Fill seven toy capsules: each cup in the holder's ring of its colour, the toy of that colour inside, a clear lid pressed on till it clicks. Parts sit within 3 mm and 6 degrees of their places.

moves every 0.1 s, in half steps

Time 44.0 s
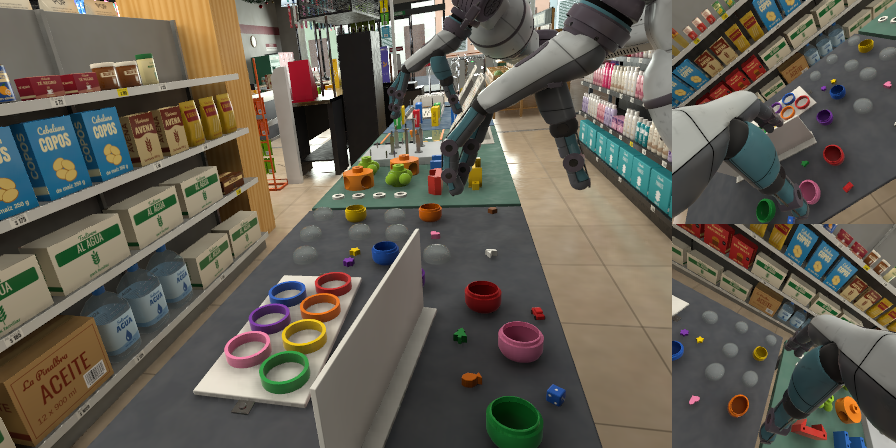C521 R550534508500600500407500538119t521486652i530630654m506630655e646517582 L553544383500600500593500462119t521513652i530370654m506370654e636579342

hold
B500501500
B500503501
B500506501
B500508501
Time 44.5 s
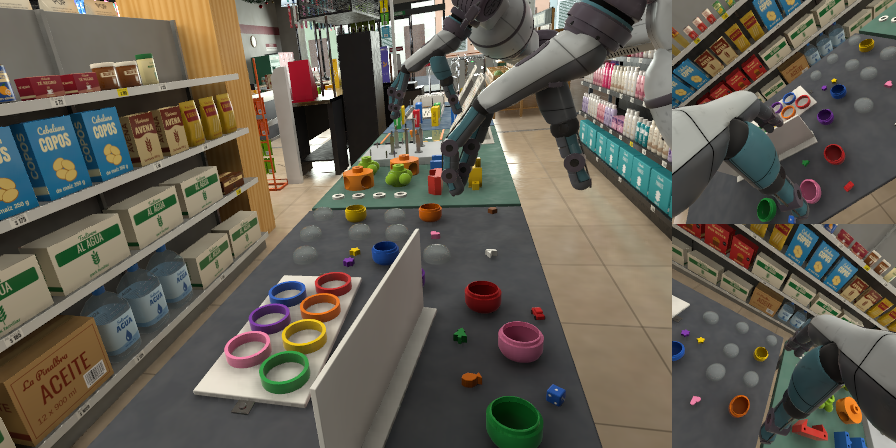C521 R549534507500600500407500538119t521486652i530630654m506630655e646517581 L553544382500600500593500462119t521513652i530370654m506370654e636579341

B500508501
hold
hold
hold
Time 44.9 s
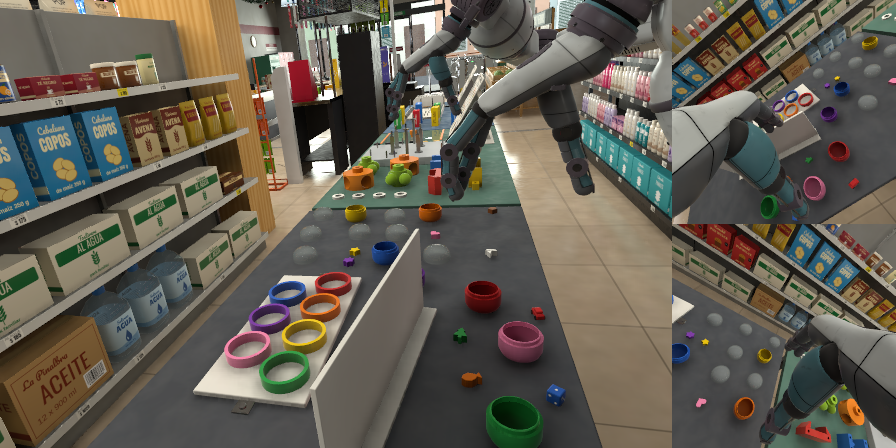C521 R548534504500600500407500537119t521486652i530630654m506630655e644517578 L552544379501600500593500463119t521513652i530370654m506370654e636579339

hold
hold
hold
hold
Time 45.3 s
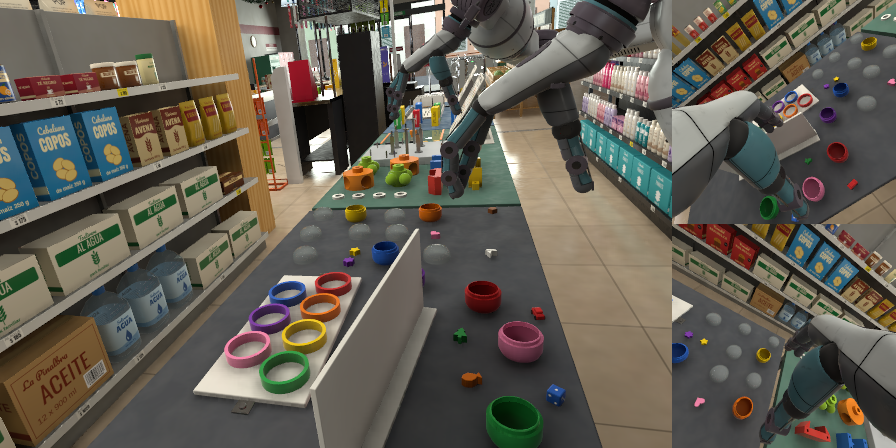C521 R548534504500600500407500538119t521486652i530630654m506630655e645517579 L552544380500600500593500462119t521513652i530370654m506370654e636579339

hold
hold
hold
hold
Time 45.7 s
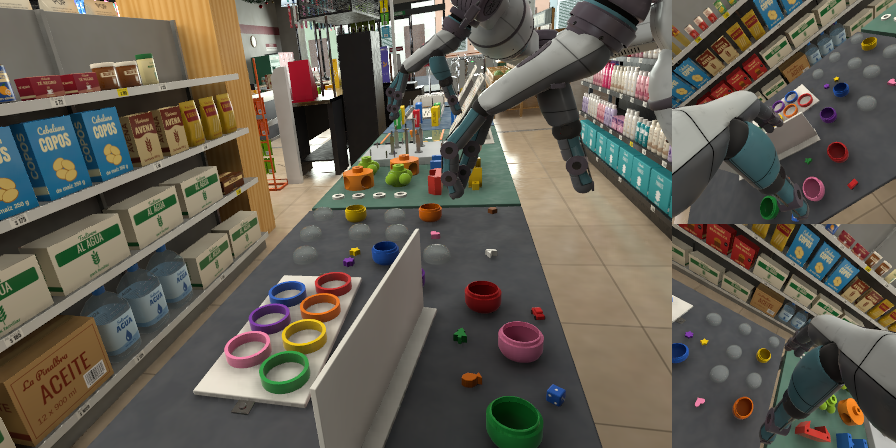C521 R549534504500600500407500538119t521486652i530630654m506630655e645517579 L552544380500600500593500462119t521513652i530370654m506370654e636579339

hold
hold
hold
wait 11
B502496496
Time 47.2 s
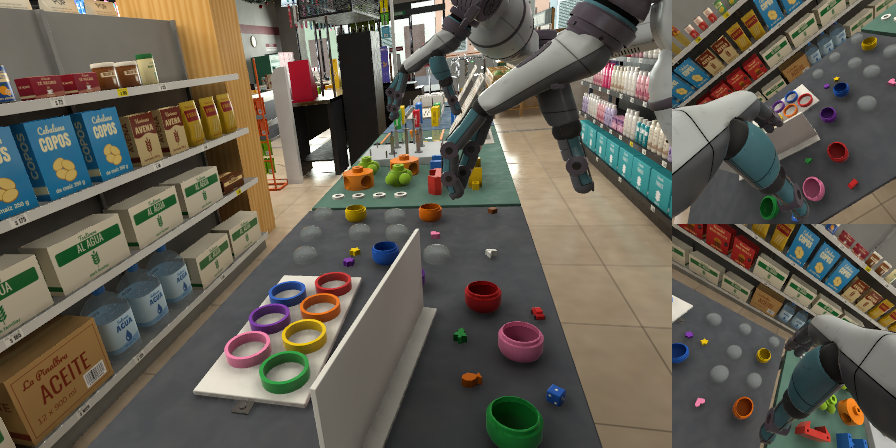C521 R548534504500600500407500538119t521486652i530630654m506630655e645517579 L552544380500600500593500462119t521513652i530370654m506370654e636579339

B506490490
B510482483
B513476476
B515470471
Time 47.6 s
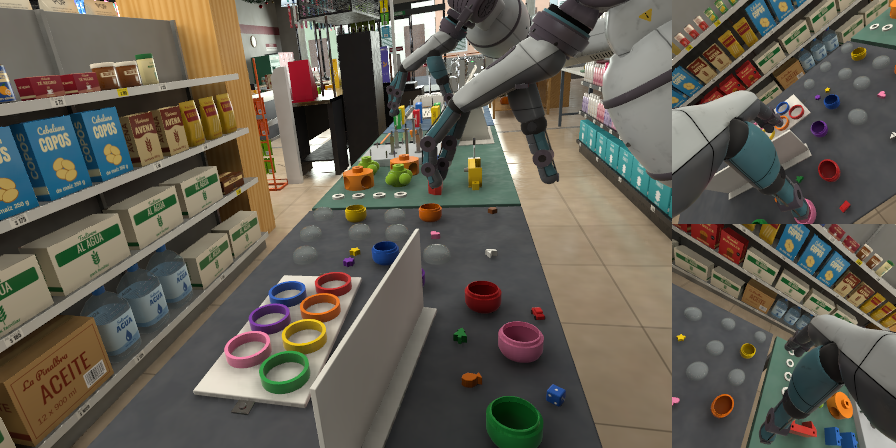C521 R551534522500600500409500542119t521486652i530630654m506630655e649516589 L547544398500600500591500458119t521514652i530370654m506370654e630579350

B517466467
B519464465
B520463464
B519463464
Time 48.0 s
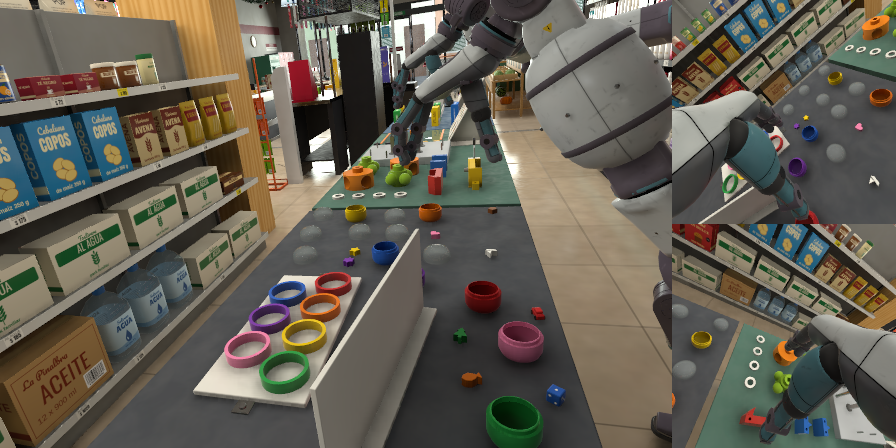C521 R558534556500600500414500551119t521486652i530630654m506630655e662517612 L542544433501600500586499449119t521514652i530370654m506370654e620579376

B518465466
B516469469
B514474474
B511480480
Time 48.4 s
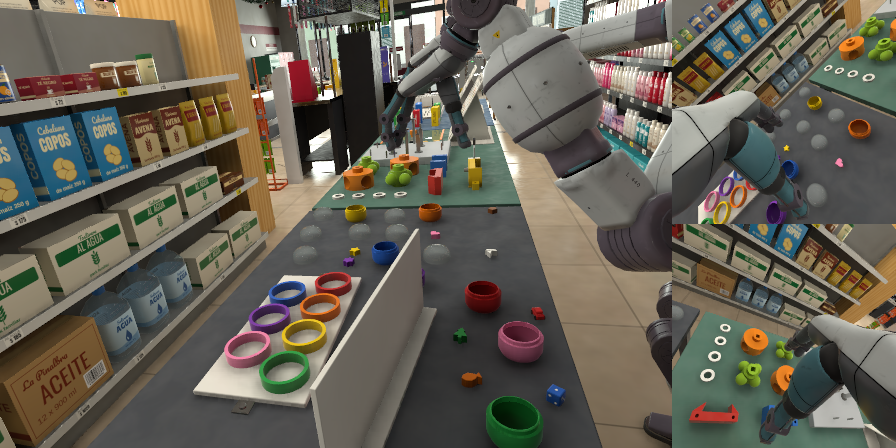C521 R567534585500600499419500558119t521486652i530630654m506630655e676517632 L541544463500600499581499442119t521514652i530370654m506370654e613579401

B507486487
B504493493
hold
hold
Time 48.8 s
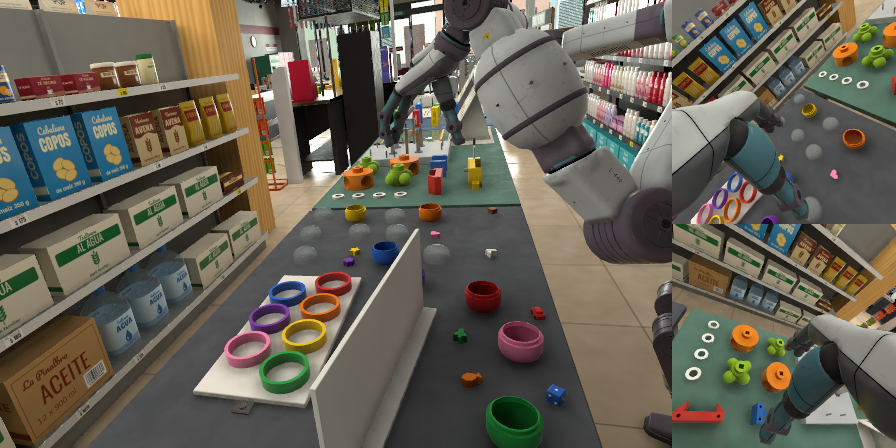C521 R569534591500600499420500560119t521486652i530630654m506630655e680517638 L540544469500600499580499440119t521514652i530370654m506370654e611579408

hold
hold
hold
hold
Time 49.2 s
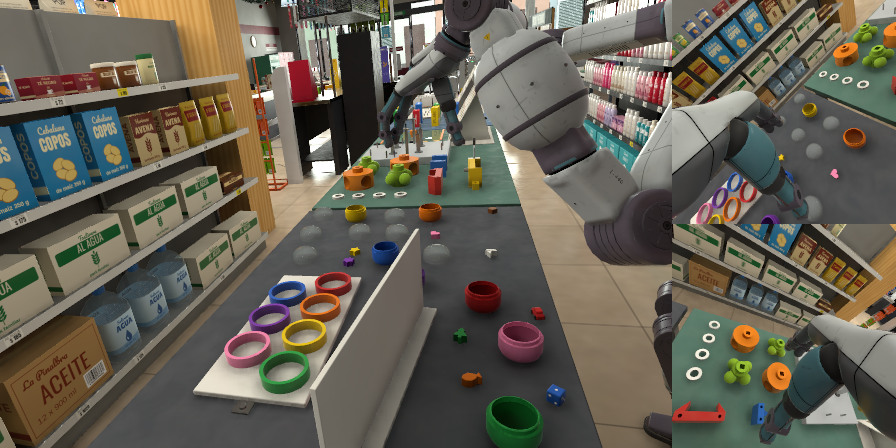C521 R568534590500600500420500560119t521486652i530630654m506630655e680517638 L540544469500600500580500440119t521514652i530370654m506370654e611579408

Le502486476
Le507470445
Le510456425
Le510452425
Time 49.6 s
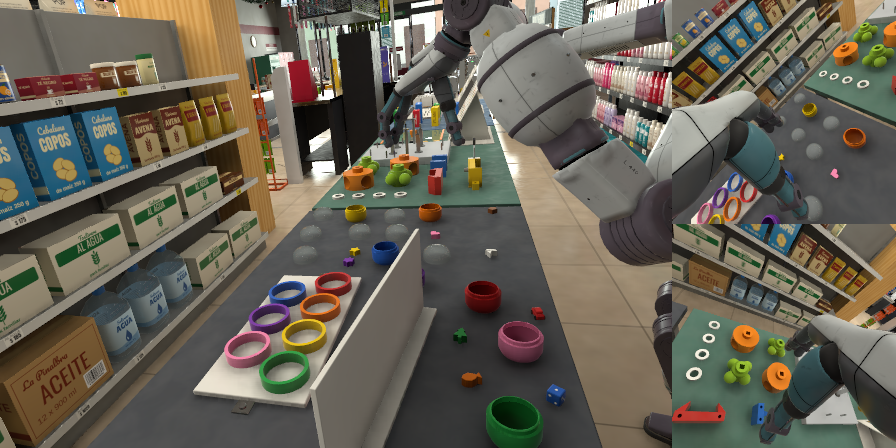C521 R568534590500600500420500560119t521486652i530630654m506630655e680516638 L540544469500600499580499440119t521514652i530370654m506370654e612573399

Le511450427
Le513446430
Le512442433
Le511440436
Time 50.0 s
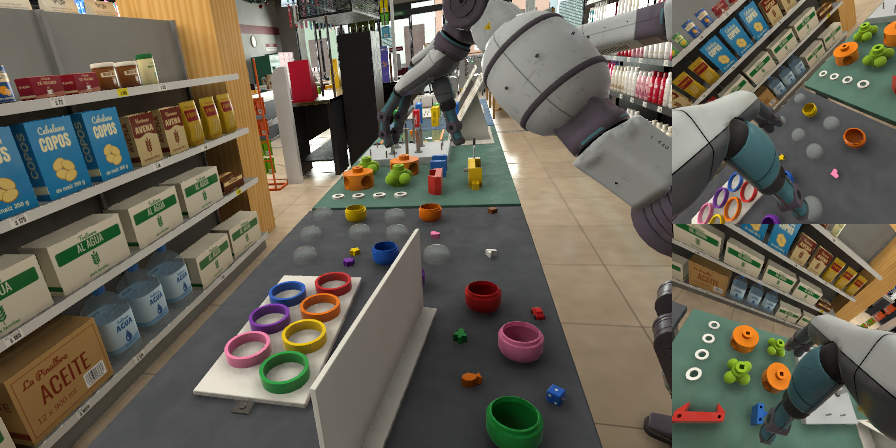C521 R568534590500600500420500560119t521486652i530630654m506630655e680516638 L540544469501600499580499440119t521514652i530370654m506370654e614562385

L500500500e512438440
Le512436445
Le511434447
Le511438455
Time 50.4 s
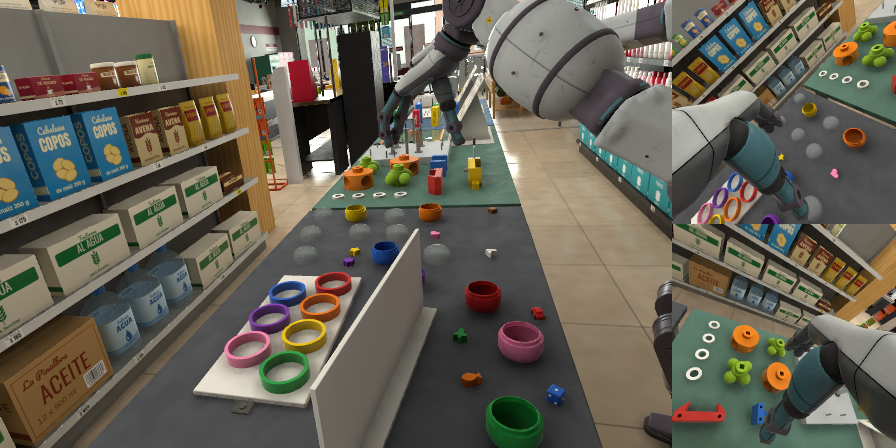C521 R568534590500600500420500560119t521486652i530630654m506630655e680516638 L540544469501600499580499441119t521514652i530370654m506370654e616548373

hold
Le505484488
hold
hold
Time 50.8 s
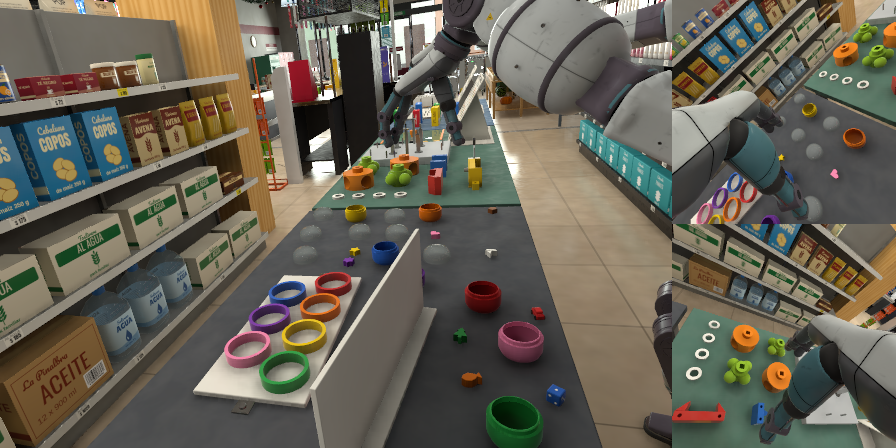C521 R568534590500600500420500560119t521486652i530630654m506630655e680517638 L540544469501600500580499441119t521514652i530370654m506370654e617543369

hold
hold
L503508510500504500500t500498501i500502501m500502500
L506518522501508502500t500495501i500505501m500506500
L510536541501516502500t500492501i500508501m500509500
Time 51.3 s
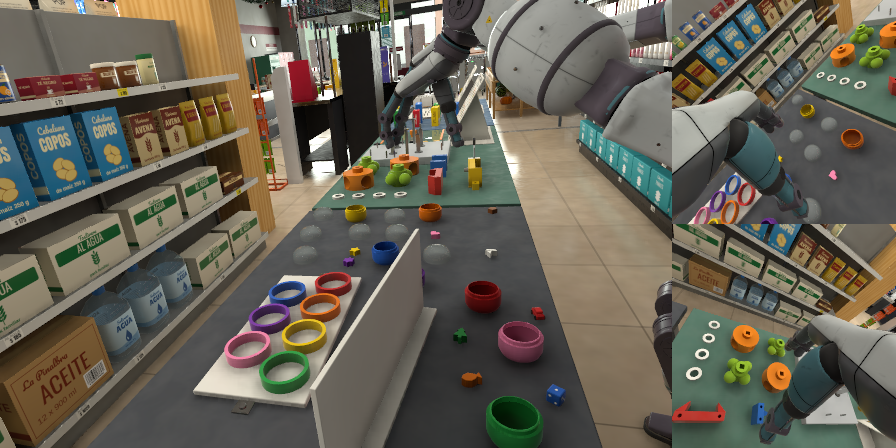C521 R568534590500600500420500560119t521486652i530630654m506630655e680516638 L541546471500600500579500438118t522511653i530373654m506372654e616543370

L513550555500522500500t500490501i500510500m500510500
L518564571500530500500t500489500i500510500m500511500
L520574583500534500500t500489500i500510500m500511500
L522582589500536500500t500498500i500501500m500501500e477524532
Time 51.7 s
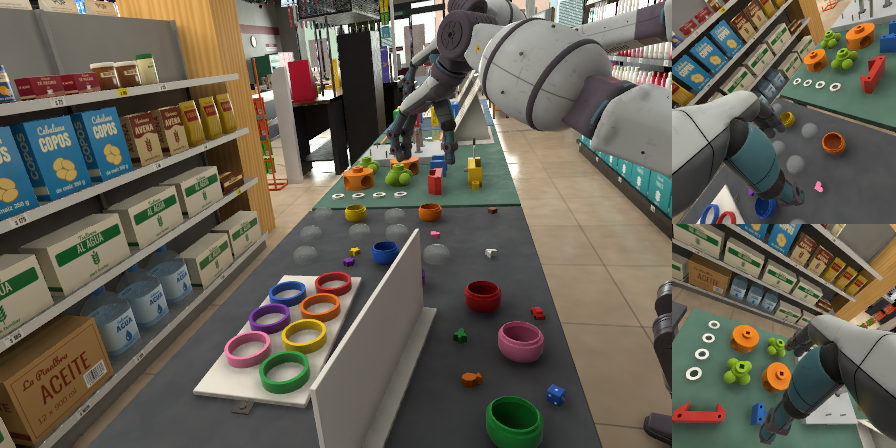C521 R568534590500600500420500560119t521486652i530630654m506630655e680516638 L544558484500600499566499425092t522498653i530386655m506386654e614544372

L521582587503536501500t500488501i500509501m500505500e478540543
L519584581503532501500t500497500i500501500m500502500e485552546
L517582573503528501500i500503500m500505500e489552545
L514576556502522499500t500499500i500500499m500502500e497548539
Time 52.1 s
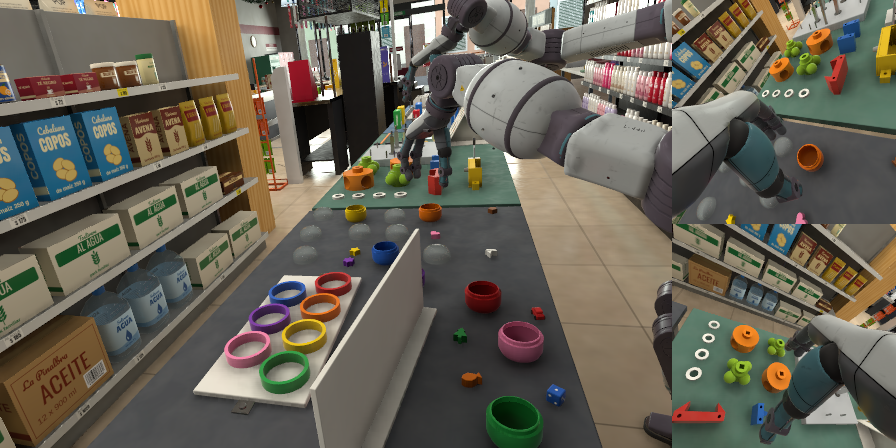C521 R568534590500600500420500560119t521486652i530630654m506630655e680517638 L548575500500600499547499412082t522492654i530390655m506389654e610552381

L510566538502516499500t500487500i500508500m500505500
L505548520t500501500i500500499m500501500
L502534508501504502500i500499500
Li500496500m500498500
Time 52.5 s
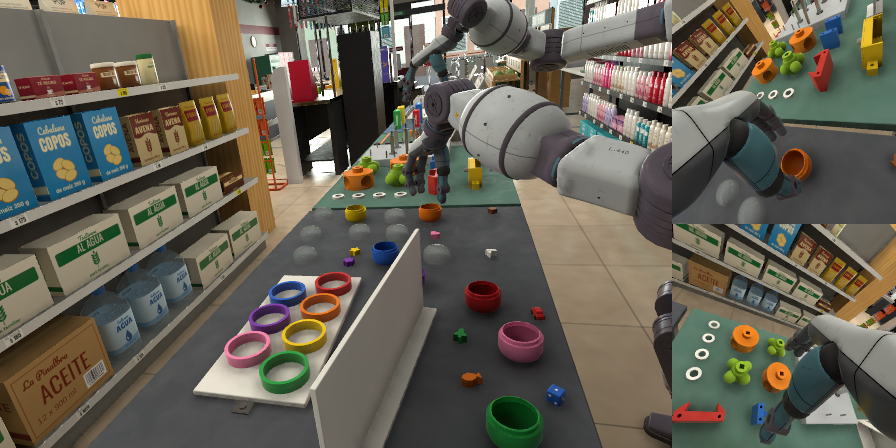C521 R568534590500600500420500560119t521486652i530630654m506630655e680517638 L550585506500600499540499408078t522490654i530392654m506392654e610558385

L501504502
hold
hold
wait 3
L499500498
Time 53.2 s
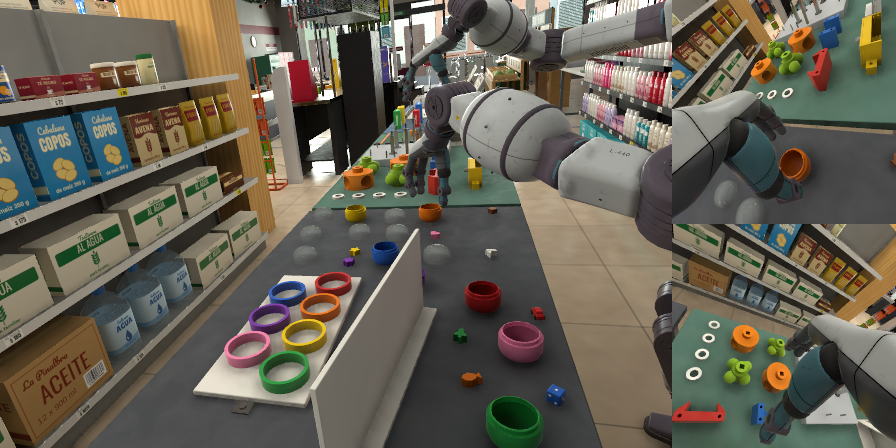C521 R568534590500600500420500560119t521486652i530630654m506630655e680516638 L550586506500600500540500408082t522493654i530391655m506391654e611558385

hold
L499500498
hold
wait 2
L500526500t500497500i500503500m500503500
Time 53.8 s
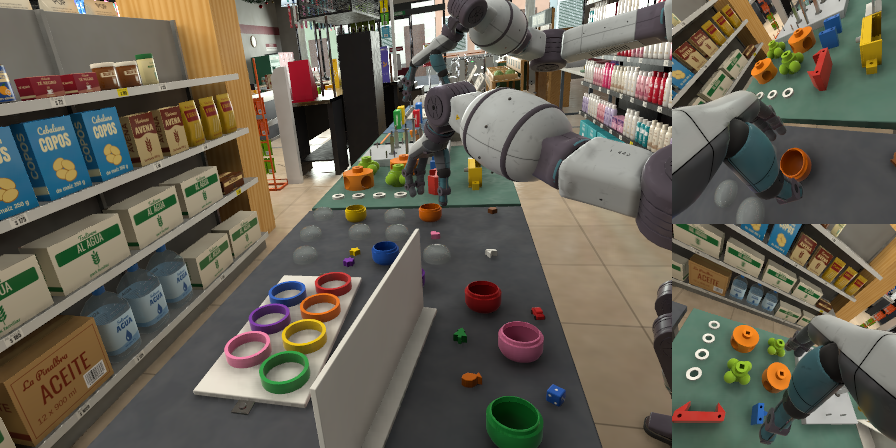C521 R568534590500600500420500560119t521486652i530630654m506630655e680517638 L550586506500600500540500408082t522493654i530391655m506391654e611558384

L500550500t500494500i500506500m500507500
L500554500501500497500t500491500i500509500m500510500
L497534499t500490500i500511500m500511500
L497516499t500490500i500511500m500511500
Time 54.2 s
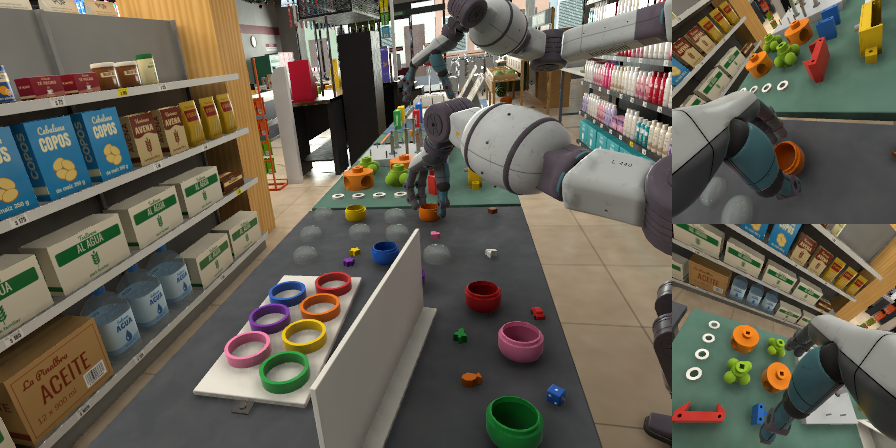C521 R568534590500600500420500560119t521486652i530630654m506630655e680516638 L550595505501600500540500408065t522485654i530400655m506400655e613561385

Lt500491500i500505500m500505500
Lt500498500i500505500m500504500
Lt500498500
L500494500t500498499
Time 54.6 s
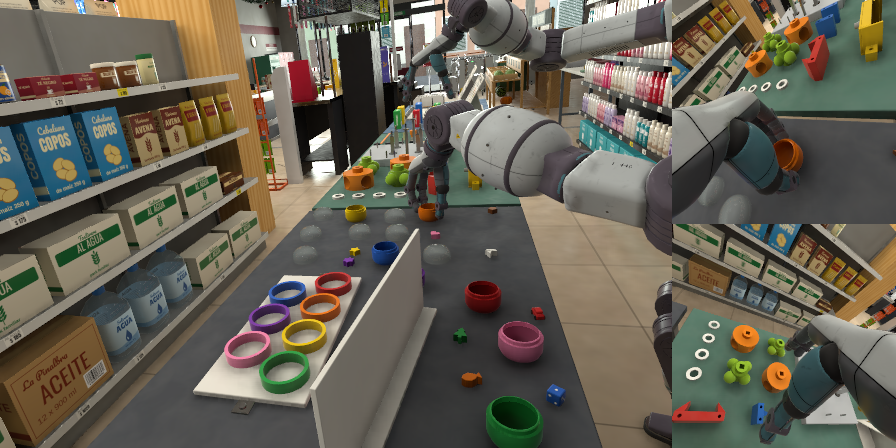C521 R568534590500600500420500560119t521486652i530630654m506630655e680516638 L550595505501600500540500408052t522479654i530407655m506407655e613561385

L499486498t501487498i500508499m500504499
L496468493500498500500t501480496i500513497m500506498
L489456485500496500500t501484497i500511497
L473448462500490500500t501486498i500511498m500506499
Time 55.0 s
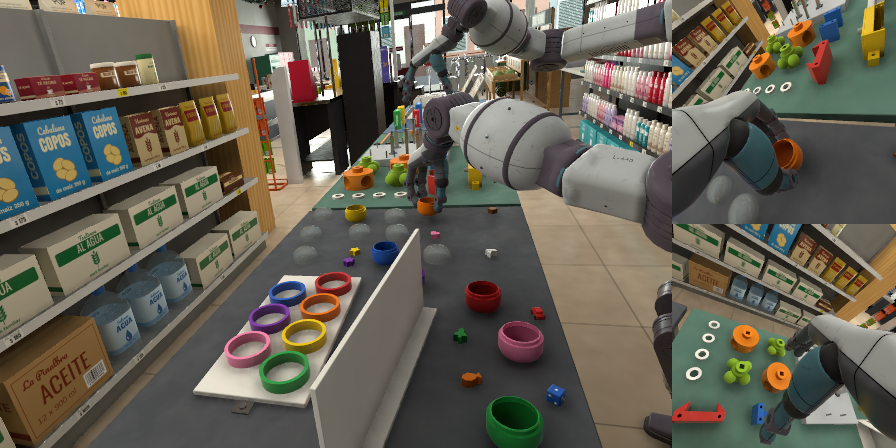C521 R568534590500600500420500560119t521486652i530630654m506630655e680516638 L549590504500600500541500409047t522476653i530409654m506409654e612559384

L458450439500484500500t501489499i500508499
L447460420500480500500t501491499i500507500m500504500e512462461
L440470412500478500500t500492499i499506499e517468462
L437480407500476500500t500494499i499504499m500502499e519474466
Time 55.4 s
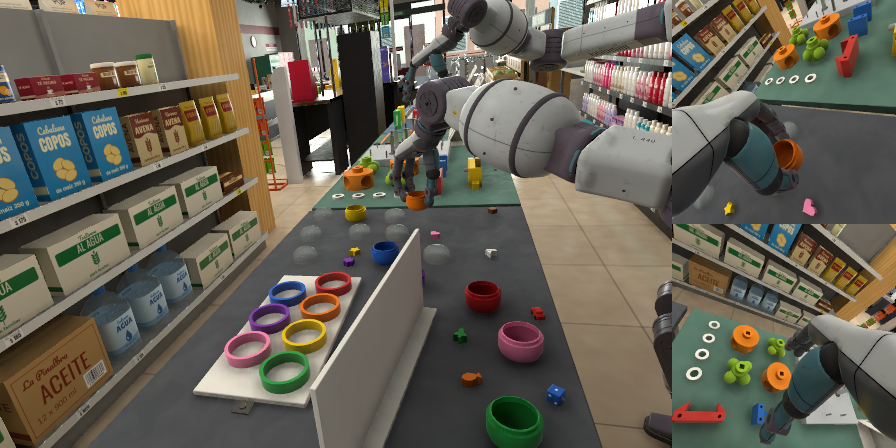C521 R568534590500600500420500560119t521486652i530630654m506630655e680517638 L539582490501600501552500415048t522477653i530409655m506409655e614551376

L434484406498476501500t500496499i500503499m500502499e519476468
L436490405497476499500t500497500i500502500m500501500e518484476
L434490406498476501500e516486479
L434490406498476501500t501494500i500503500e515490482
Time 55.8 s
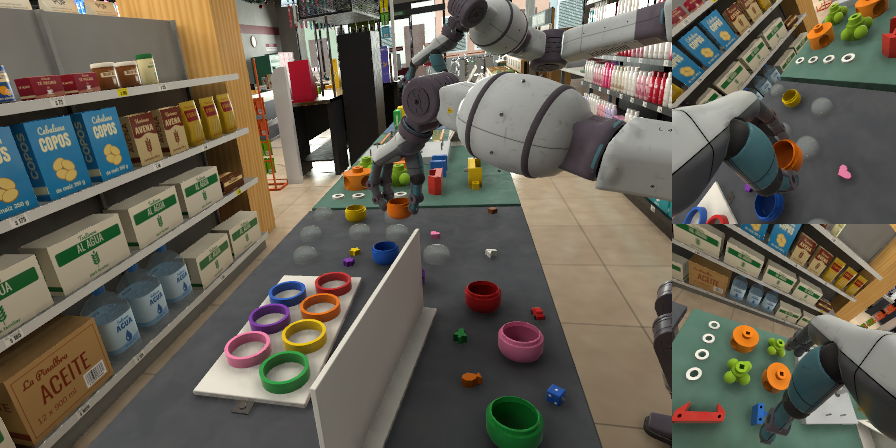C521 R568534590500600500420500560119t521486652i530630654m506630655e680516638 L525579471501600501566500425049t521478653i530408655m506409655e618548371

L436492405498476501500
L434490406498474501500t501495499
L435492408498474501500t500496499
L435494408498476501500t500497500i500502500
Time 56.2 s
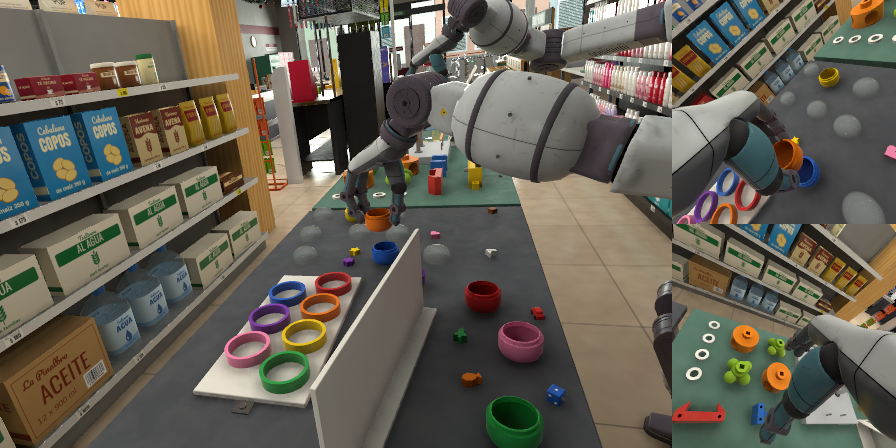C521 R568534590500600500420500560119t521486652i530630654m506630655e680517638 L512577452501600501578500438049t522478653i530408655m506409655e620546368

L436496405498476501500
L435498404498476501500t500496500
L434500406498474501500
L434506406498476501500t500497499
